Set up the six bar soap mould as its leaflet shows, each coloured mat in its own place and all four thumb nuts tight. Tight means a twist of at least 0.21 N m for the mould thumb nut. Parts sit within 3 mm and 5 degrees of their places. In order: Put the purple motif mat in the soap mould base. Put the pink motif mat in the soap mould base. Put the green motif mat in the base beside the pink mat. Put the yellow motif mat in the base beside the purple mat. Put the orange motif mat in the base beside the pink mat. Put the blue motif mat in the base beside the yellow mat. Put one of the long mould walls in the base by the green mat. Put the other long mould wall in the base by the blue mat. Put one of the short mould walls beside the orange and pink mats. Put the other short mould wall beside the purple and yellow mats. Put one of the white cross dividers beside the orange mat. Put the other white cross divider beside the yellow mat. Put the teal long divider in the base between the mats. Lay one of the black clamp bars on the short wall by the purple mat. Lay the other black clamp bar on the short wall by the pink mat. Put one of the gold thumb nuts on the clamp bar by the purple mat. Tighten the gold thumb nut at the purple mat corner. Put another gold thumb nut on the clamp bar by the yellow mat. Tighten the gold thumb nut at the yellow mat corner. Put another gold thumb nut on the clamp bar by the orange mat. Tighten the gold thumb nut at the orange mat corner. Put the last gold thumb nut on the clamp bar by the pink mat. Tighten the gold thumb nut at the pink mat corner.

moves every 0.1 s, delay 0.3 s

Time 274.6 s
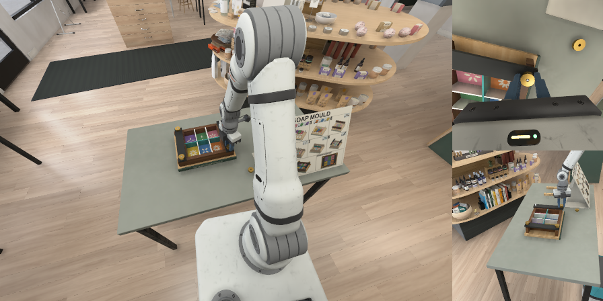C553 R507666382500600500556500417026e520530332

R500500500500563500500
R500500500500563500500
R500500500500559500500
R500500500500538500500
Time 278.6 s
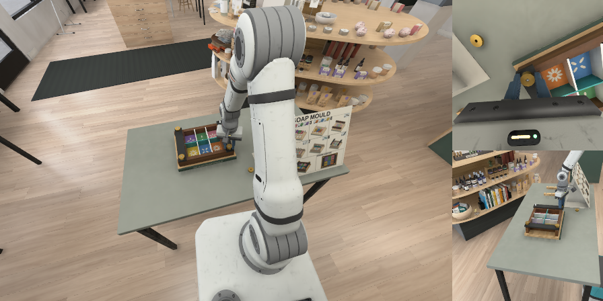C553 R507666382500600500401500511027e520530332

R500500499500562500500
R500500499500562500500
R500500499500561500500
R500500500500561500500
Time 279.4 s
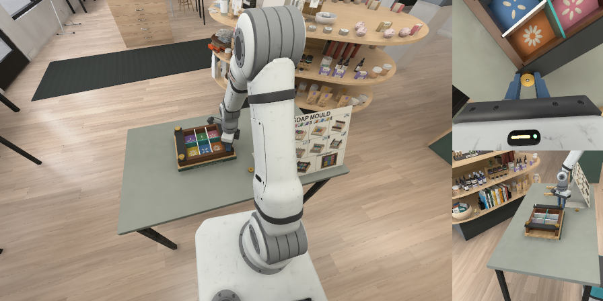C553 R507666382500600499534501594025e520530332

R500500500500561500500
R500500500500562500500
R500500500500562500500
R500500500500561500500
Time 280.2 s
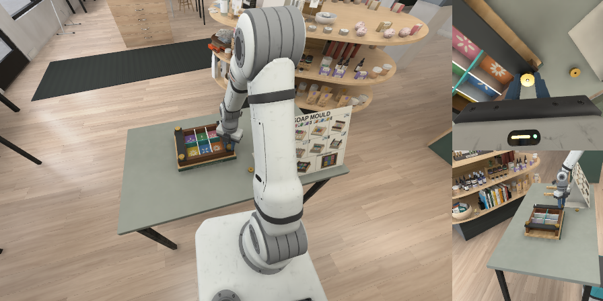C553 R507666382500600499587499450025e520530332

hold
R500500500500509500500
R500500500500518500500
R500500500500522500500
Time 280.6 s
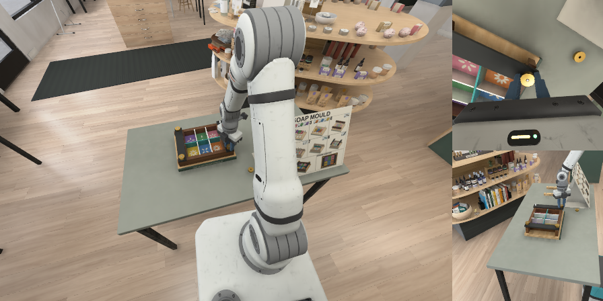C553 R507666382500600499573499432025e520530332

R500500500500522500500
R500500500500523500500
R500500500500523500500
R500500500500523500500
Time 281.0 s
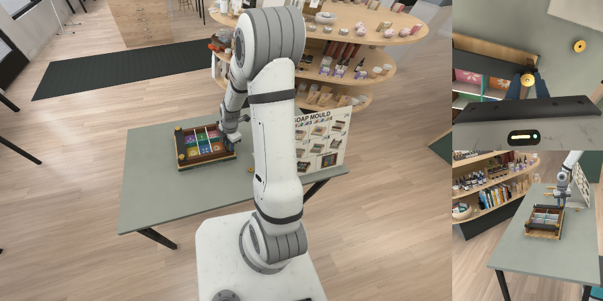C553 R507666382500600499555499416025e520530332

R500500500500522500500
R500500500500522500500
R500500500500522500500
R500500500500523500500
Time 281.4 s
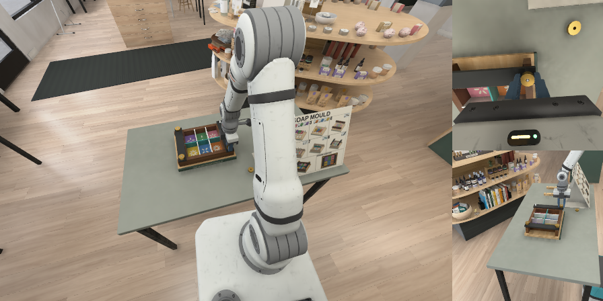C553 R507666382500600499524499403025e520530332

R500500500500523500500
R500500500500523500500
R500500500500523500500
R500500499500523500500
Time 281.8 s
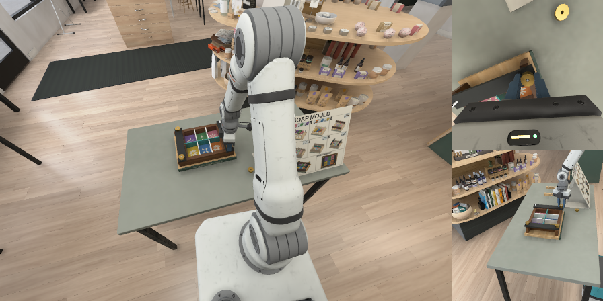C553 R507666382500600499493499400025e520530332

R500500499500522500500
R500500499500517500500
R500500499500511500500
R500500500500497500500
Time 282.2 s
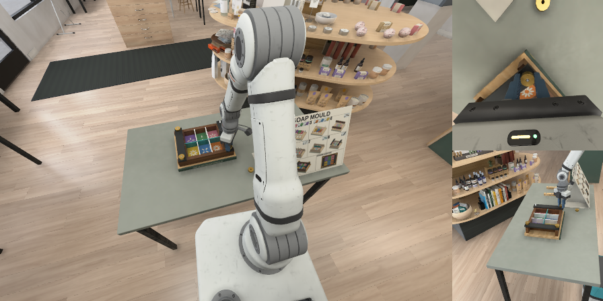C553 R507666382500600499465499406025e520530332

hold
hold
R500500500500498500500
hold
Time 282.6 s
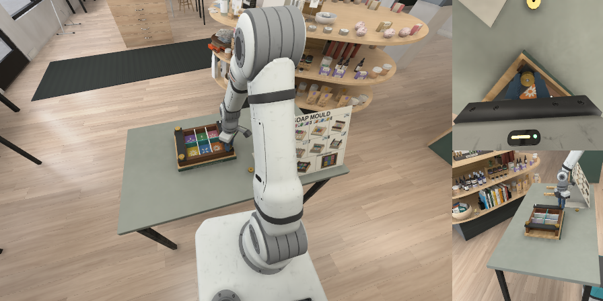C553 R507666382500600500455500411025e520530332

R500500500500502500500
R500500500500509500500
R500500500500513500500
R500500500500510500500
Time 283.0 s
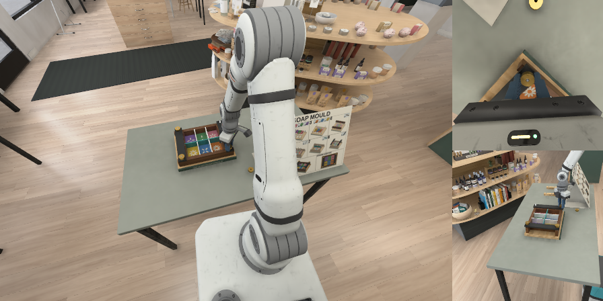C553 R507666382500600500456500410025e520530332

hold
hold
R500500500500502500514
R500500500500502500509
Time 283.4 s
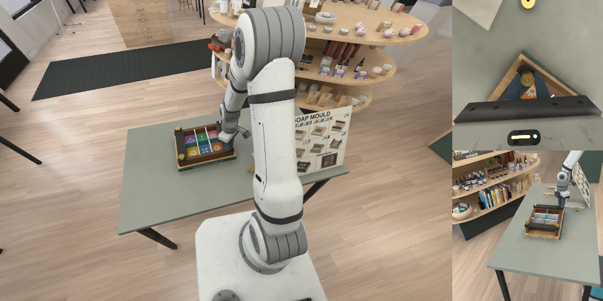C553 R507666382500600500446500416025e520530332

hold
hold
hold
hold
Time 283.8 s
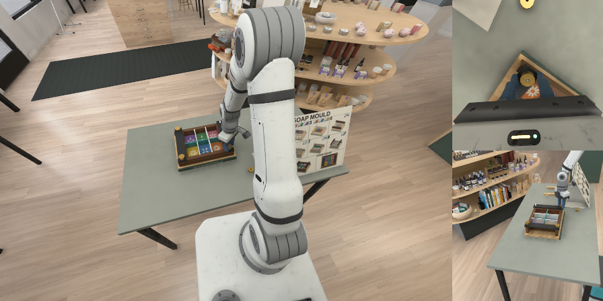C553 R507666382500600500445500417037e520530332

R501493499500499500500
R503486497500498500510
R509480492499492498500
R517480485498485496500
R528487477497476493500
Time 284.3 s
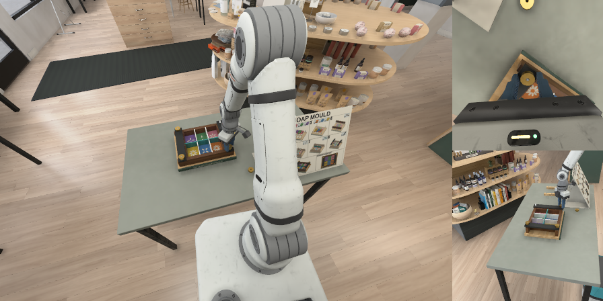C553 R507665382500600499445500417034e520530331

R537496470496468490500
R541507467497464488500
R541516468498464488500
R535524474500470490500
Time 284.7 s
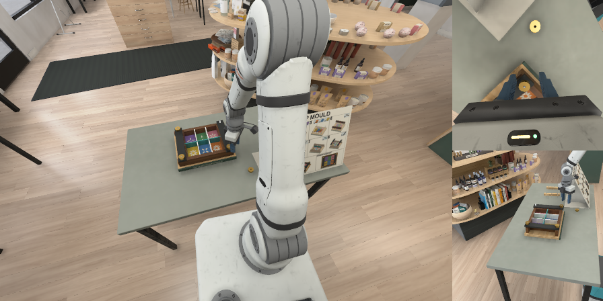C553 R514658377505600498462500407044e523525324

R526528481500477493500
R514524489500487496500
R506516494500494498500
R502507498
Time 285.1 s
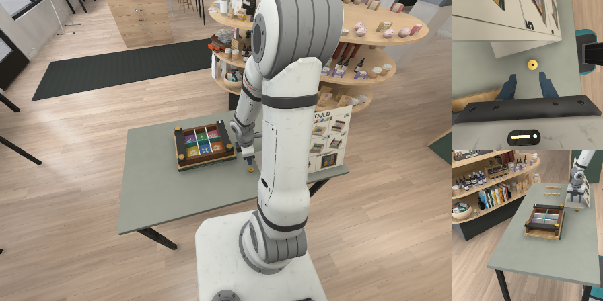C553 R531665364522598503514500401044e526523322

hold
hold
hold
R500503500
